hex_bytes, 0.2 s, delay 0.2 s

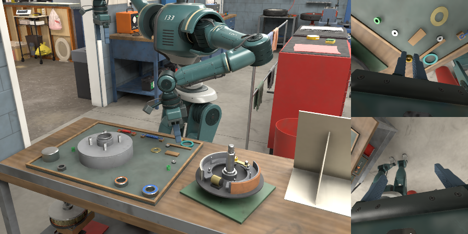R -358 256 1598, 0 100 0, -51 0 86, 110. L 8 500 1006, 17 99 1, -9 0 100, 16. Base. Camera 1444, 0 39 92, 100 0 0

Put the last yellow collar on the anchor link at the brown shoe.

80080080080080080000060D6CC7E785A7F8A10FFF800800800
